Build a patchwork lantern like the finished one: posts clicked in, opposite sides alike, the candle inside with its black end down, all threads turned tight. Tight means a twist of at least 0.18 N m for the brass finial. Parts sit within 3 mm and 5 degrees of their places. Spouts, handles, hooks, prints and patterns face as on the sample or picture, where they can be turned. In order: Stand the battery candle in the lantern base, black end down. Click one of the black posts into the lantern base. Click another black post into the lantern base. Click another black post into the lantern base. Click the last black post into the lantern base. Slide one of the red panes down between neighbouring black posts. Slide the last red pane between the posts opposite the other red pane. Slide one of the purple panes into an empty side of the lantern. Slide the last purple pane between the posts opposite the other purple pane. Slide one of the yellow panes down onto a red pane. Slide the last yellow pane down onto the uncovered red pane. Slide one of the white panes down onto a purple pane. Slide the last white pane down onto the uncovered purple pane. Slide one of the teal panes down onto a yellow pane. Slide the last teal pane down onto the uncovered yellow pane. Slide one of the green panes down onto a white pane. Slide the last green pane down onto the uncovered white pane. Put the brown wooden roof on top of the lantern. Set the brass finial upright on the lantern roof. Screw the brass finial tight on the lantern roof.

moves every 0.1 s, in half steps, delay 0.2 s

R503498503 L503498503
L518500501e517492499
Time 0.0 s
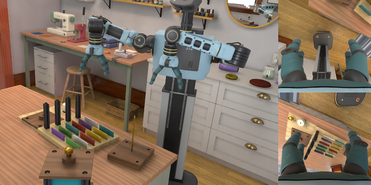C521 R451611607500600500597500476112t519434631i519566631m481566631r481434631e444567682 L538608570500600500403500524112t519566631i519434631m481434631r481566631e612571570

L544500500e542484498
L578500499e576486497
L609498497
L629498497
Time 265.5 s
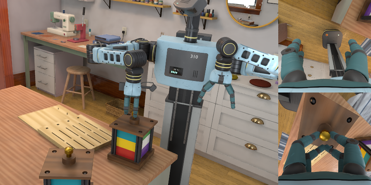C521 R500625522500600499477499403018t519483630i519518631m481505626r481495626e456583584 L584608527500600500404500529112t519566631i519434631m481434631r481566631e657575536

R514498519501630498500
R516498516501630498500
R520498513500630500500
R522498510500630500500
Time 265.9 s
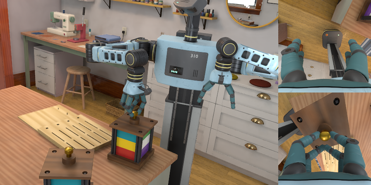C521 R502625525500600500413500450018t519483630i519518631m481505626r481495626e455583585 L584608527500600500404500529112t519566631i519434631m481434631r481566631e657574536

R522498506500630500500
R521498503501630498500
R522498498501630498500e512494486
R519498495500630500500e512492486
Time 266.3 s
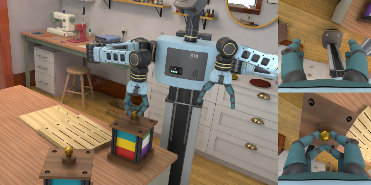C521 R505625525499600500404500529018t519483630i519518631m481505626r481495626e457583583 L584608527500600500404500529112t519566631i519434631m481434631r481566631e657574536

R518498492500630500500e517490482
R516498488500630500500
R511498485498630499500
R507498483500630500500
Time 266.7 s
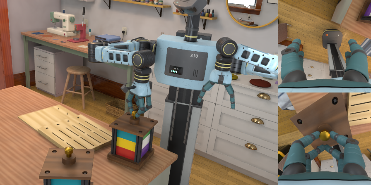C521 R508625523500600500456500590018t519483630i519518631m481505626r481495626e459581581 L584608527500600500404500529112t519566631i519434631m481434631r481566631e657574536

R504498484500630500500
R500498484500630500500
R497498485499630502500
R493498487499630502500t499530484i501457470
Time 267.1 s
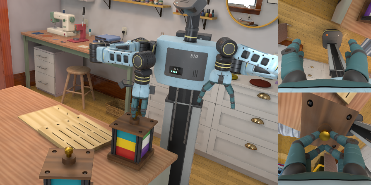C521 R508625520500600501525500597018t519483630i519518631m481505626r481495626e460581579 L584608527500600500404500529112t519566631i519434631m481434631r481566631e657574536

R490498490499630502500i501457469
R486498492498630499500i501457469
R485498494498632499500i501457470
R485498498500632500500i501458470
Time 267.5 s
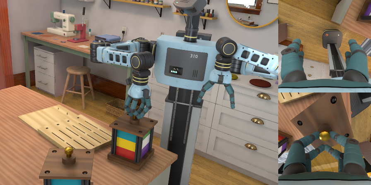C521 R505625517500600500592500539018t518483630i519518631m481505626r481495626e461581579 L584608527500600500404500529112t519566631i519434631m481434631r481566631e657574536

R483498502500628500500i501458470m500472479e494492506
R486498504500612500500i501458470
R490498506499590502500i501458470
R494498503500556500500i501458470
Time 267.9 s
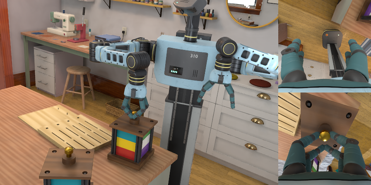C521 R502625517500600500593500462018t518483630i519518631m481505626r481495626e459580580 L584608527500600500404500529112t519566631i519434631m481434631r481566631e657574536

R499498502500526500500i501458470
R500498500i501458470
Ri501458470
Ri501458470
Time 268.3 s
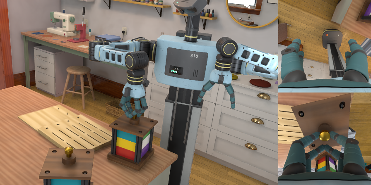C521 R501625518500600500580500441018t518483630i519518631m481505626r481495626e459580581 L584608527500600500404500529112t519566631i519434631m481434631r481566631e657574536

R502500501500500500500i501458470
Ri501458470
Rt500529485i501458470
Ri501457470
R501498503500500500500i501457470
Ri501458470
Rr500528479
Rm500473479r500527479
Rt500528486i500459472m500475480r500525480
R502498501t500514495i500477490m500489492r500512492
R500498500499502502500t500499500i500501500m500504500r500496500
R503498499499486502500t500498500i500503500m500506500r500494500
R506498497500458500500t500496500i500504500m500508501r500492501
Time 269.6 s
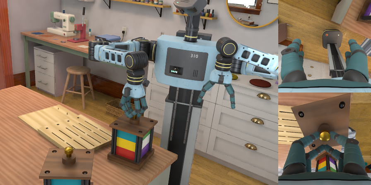C521 R501625518500600500580500440019t518483630i519518631m481505626r481495626e459580581 L584608527500600500404500529112t519566631i519434631m481434631r481566631e657574536

R512500495500424500500t500494500i500506500m500513503r500487503
R516500495500396500500t500494500i500504500m500514504r500486504
R519500499500380500500t500496500i500502500m500512504r500488504
R521498503500372500500t500500501
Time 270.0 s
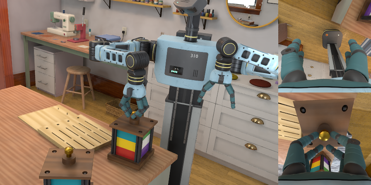C521 R502625517500600500595500467030t518477631i519523631m481515627r481485628e460580580 L584608527500600500404500529112t519566631i519434631m481434631r481566631e657574536

R521498507500370500500t500501500r500496501
R521498512500368500500m500502501
R516500516500368500500
R513500519498370499500
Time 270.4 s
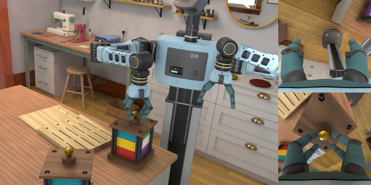C521 R506625517500600500594500535033t518475631i519524631m481524630r481476631e461580579 L584608527500600500404500529112t519566631i519434631m481434631r481566631e657574536

R509500521498370499500
R506498522500370500500m500499500
R502498524500370500500
R499498522500370500500e489498512
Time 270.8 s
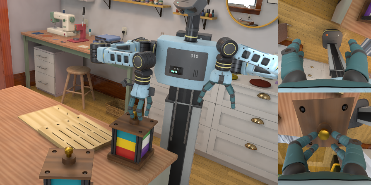C521 R508625520500600500538500593033t518476631i519524631m481525631r481475631e461581579 L584608527500600500404500529112t519566631i519434631m481434631r481566631e657574536

R493500521500368500500
R488500521500368500500
R487500518500370500500
R484498516500370500500
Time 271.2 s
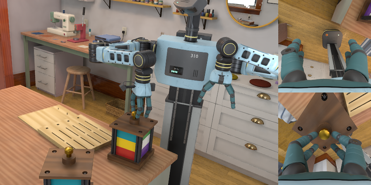C521 R508625524500600500449500586033t518476631i519524631m481524631r481475631e458581582 L584608527500600500404500529112t519566631i519434631m481434631r481566631e657574536

R482498511500370500500
R480498507500368500500
R478500502500368500500
R479500497500370500500
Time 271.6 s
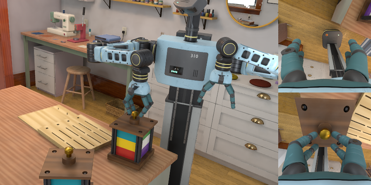C521 R506625526500600500405500531033t518476631i519524631m481524631r481475631e456582584 L584608527500600500404500529112t519566631i519434631m481434631r481566631e657574536

R481500494500370500500
R483498490500370500500e499498502
R486498488500368500500e501496498
R490498485500368500500
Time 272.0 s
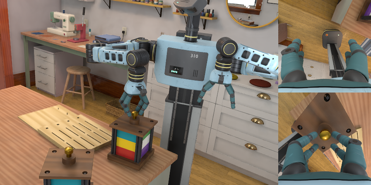C521 R501625525500600500418500443033t518476631i519524631m481524631r481475631e455583585 L584608527500600500404500529112t519566631i519434631m481434631r481566631e657574536

R494500483500368500500
R496500482500370500500
R500498484498382499500
R502498488498398499500i500499500m500499500
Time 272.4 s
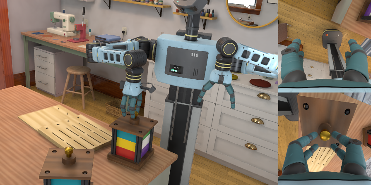C521 R499625522500600501487501401033t518476631i519524631m481524631r481475631e456583583 L584608527500600500404500529112t519566631i519434631m481434631r481566631e657574536

R504498493497432501500t500511500i500489500m500490500r500511500
Rt500508498i500487496m500487496r500513497
Rt500504500i500495500m500495500r500504500
R501500503500500500500t500499500i500501500m500496500r500503501
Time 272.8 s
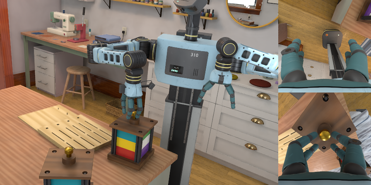C521 R500625519500600500542500409024t518480631i519521631m481520631r481479631e457583582 L584608527500600500404500529112t519566631i519434631m481434631r481566631e657574536

Rt500499501r500501502
hold
Rt500510497i500483495m500487495r500513495
Rt500522490i500466483m500471483r500529483
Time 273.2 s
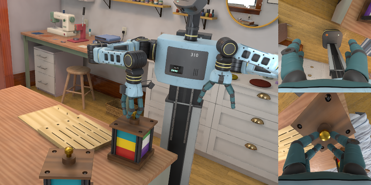C521 R500625519500600500543500410025t518480631i519521631m481514631r481485631e457583582 L584608527500600500404500529112t519566631i519434631m481434631r481566631e657574536

R500498504500518500500t500531482i500454468m500460469r500540469
R497498510500544500500i500456469m500469475r500531475
R498498515500576500500i500456469r500531476
R498498520500604500500t501530484i500456468
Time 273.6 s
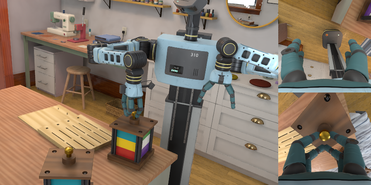C521 R500625520500600500533500406019t518483630i519518631m481504626r481495627e457583583 L584608527500600500404500529112t519566631i519434631m481434631r481566631e657574536

R502498522500622500500i500455468m500470476
R505498524501630498500
R511498522501630498500
R513498521501630498500
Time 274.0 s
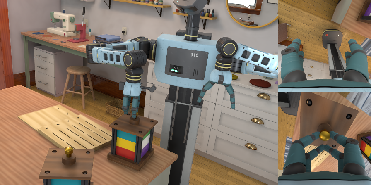C521 R500625523500600499464499407019t519483630i519518631m481504626r481495627e455583585 L584608527500600500404500529112t519566631i519434631m481434631r481566631e657574536

R517498519500630500500
R519498515500632500500
R522498510501632498500e505496491
R524498507501630498500e510494490
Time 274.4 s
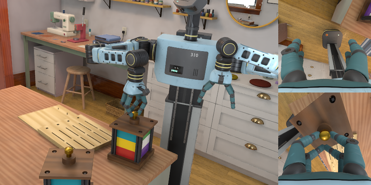C521 R502626525499600499412499453019t519483630i519518631m481504626r481495627e455584585 L584608527500600500404500529112t519566631i519434631m481434631r481566631e657574536

R523498504501630498500
R522498498500630500500
R518498496500616500500
R515498497500592500500
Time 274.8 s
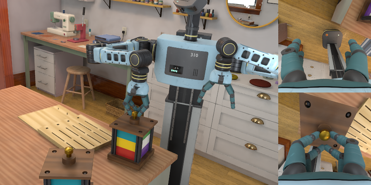C521 R505626525500600500406500533019t519483630i519518631m481504626r481495627e456583584 L584608527500600500404500529112t519566631i519434631m481434631r481566631e658574536

R513498498498570499500
R509498496498560499500
R507498495498558499500
R507498495500560500500
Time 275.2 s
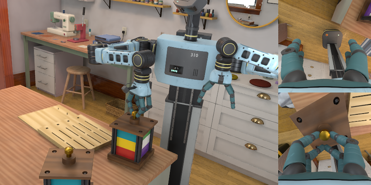C521 R507626524500600500442500581019t519483630i519518631m481504626r481495627e458583581 L584608527500600500404500529112t519566631i519434631m481434631r481566631e657574536

R507498495500560500500
R507498495500558500500
R507498495498558499500
R505498496498558499500
